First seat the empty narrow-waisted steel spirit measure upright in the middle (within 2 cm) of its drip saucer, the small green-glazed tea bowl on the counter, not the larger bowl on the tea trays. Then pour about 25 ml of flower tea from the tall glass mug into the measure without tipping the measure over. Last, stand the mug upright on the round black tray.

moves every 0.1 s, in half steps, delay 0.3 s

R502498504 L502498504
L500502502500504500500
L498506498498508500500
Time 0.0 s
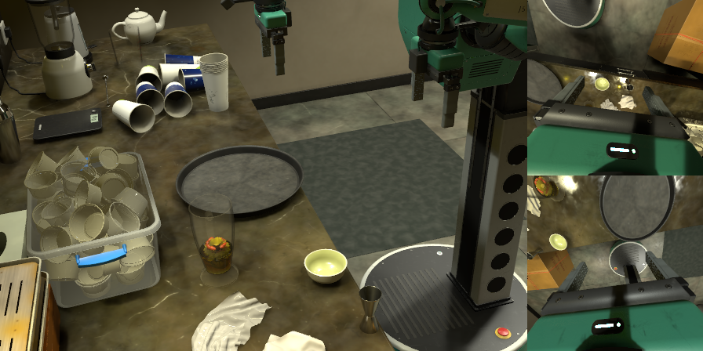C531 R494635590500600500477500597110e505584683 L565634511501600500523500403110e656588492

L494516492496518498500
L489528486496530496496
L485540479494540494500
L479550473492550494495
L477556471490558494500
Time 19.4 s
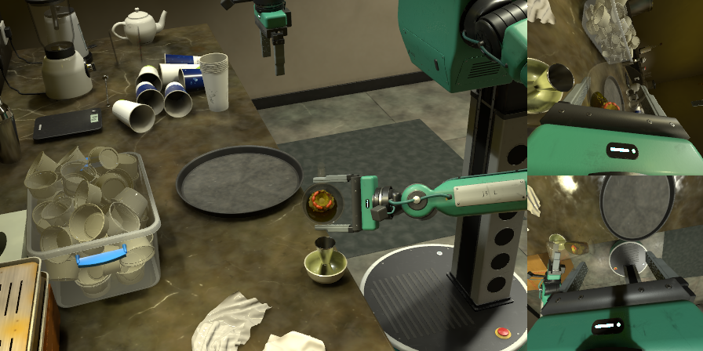C531 R494636590500600500477500597110e505584683 L512692528406516531502414551090e652660493

hold
hold
hold
hold
hold
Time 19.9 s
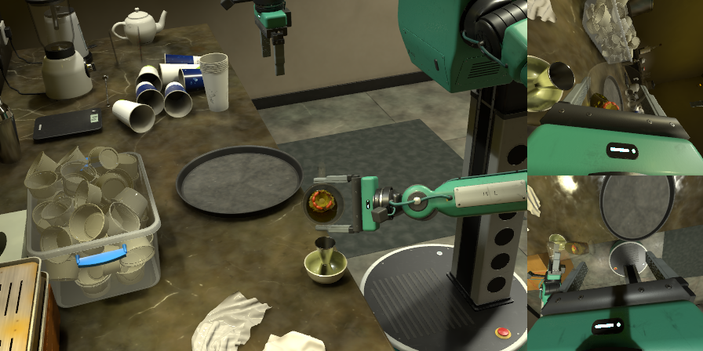C531 R493636590500600500477500597110e505584683 L512692528406516531502414551090e652659493

hold
hold
hold
L502494502506500502500
hold
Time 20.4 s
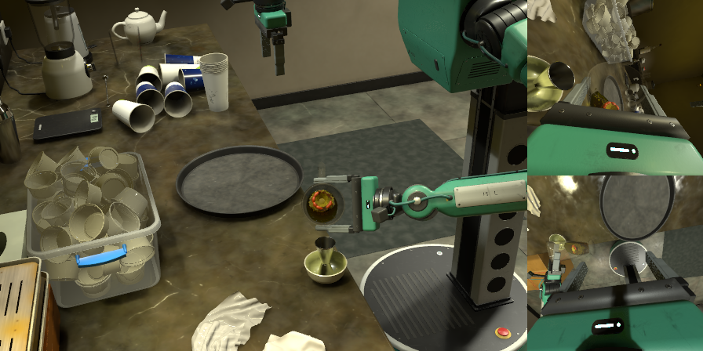C531 R493636590500600500477500597110e505584683 L512692528406516531502414551090e652659493

L502496504504500500500
hold
hold
hold
L506492498
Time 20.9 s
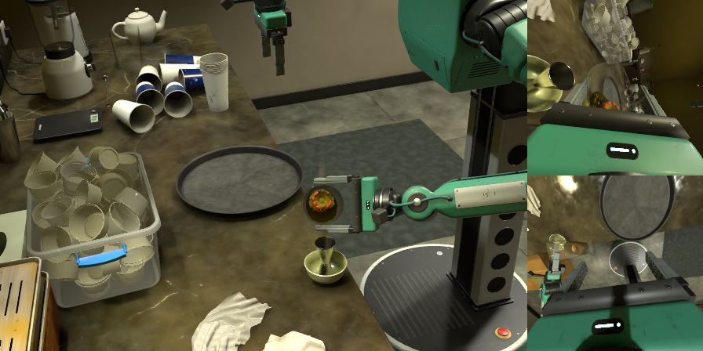C531 R493636590500600500477500597110e505584683 L512692528406515531502413549090e652659493

L508490494508500500500
L508490492512500499500
L504490494514500501500
L502490494518500501500
L502492494520500499500
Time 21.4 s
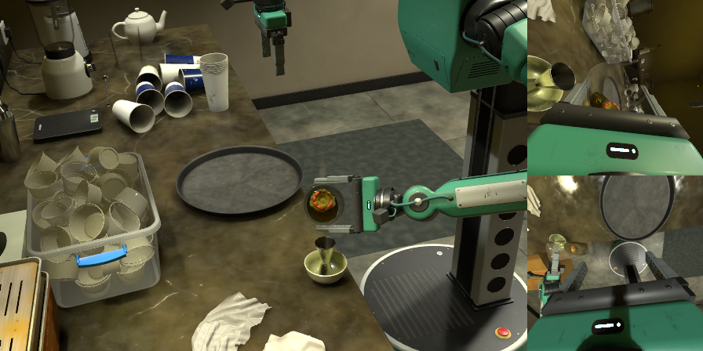C531 R493636590500600500477500597110e505584683 L512692527406515532502412548090e652658492

L502492492520500499500
L502492494520500499500
L502492494520500499500
L502492496520498499500
L504492498520498501500
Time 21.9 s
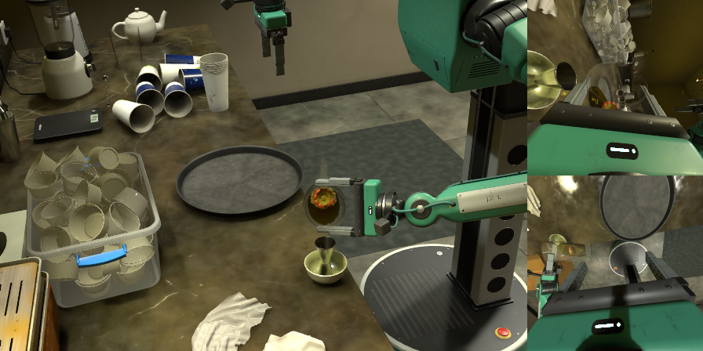C531 R493636590500600500477500597110e505584683 L513691524406511534502406534090e651656491

L504492500518500501500
L502494500514500499500
L502494500510500500500
L502496502
hold
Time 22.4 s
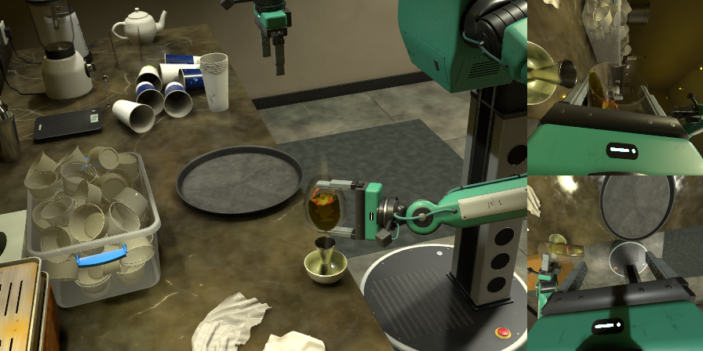C531 R494636590500600500477500597110e505584683 L513690522406506534501402520090e651656492

hold
hold
hold
L502494504500500500500
L502496506490500500500
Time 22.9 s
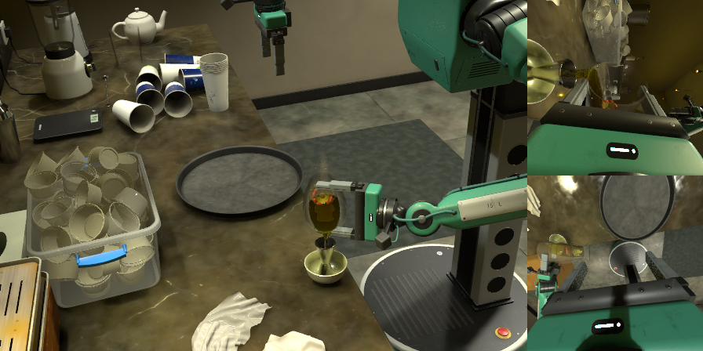C531 R493636590500600500477500597110e505584683 L512690522406505534501401517090e651656491

L504496510482500503500
L505498516476500503500
L503498520472500503500
L503500520472500501500
L505500520474500501500
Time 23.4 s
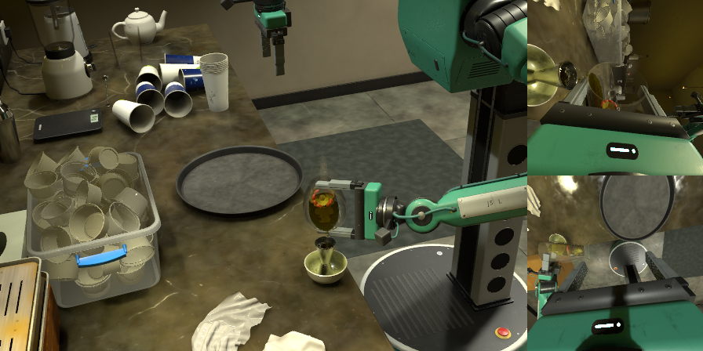C531 R493636590500600500477500597110e505584683 L512691523406508534501403526090e652656492

L505498516482500503500
L503498512490502502500
hold
hold
hold
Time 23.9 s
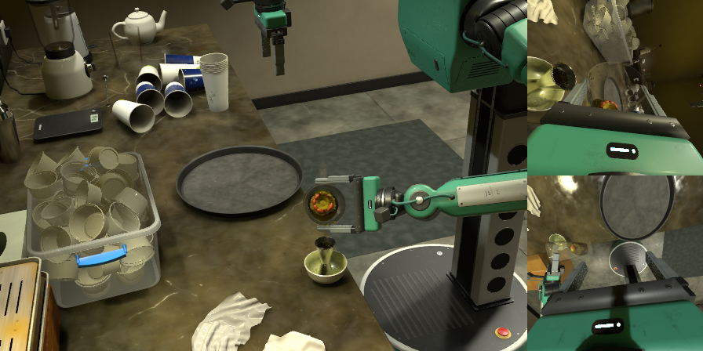C531 R493636590500600500477500597110e505584683 L513692527406516530502415553090e653659493

hold
hold
hold
hold
hold
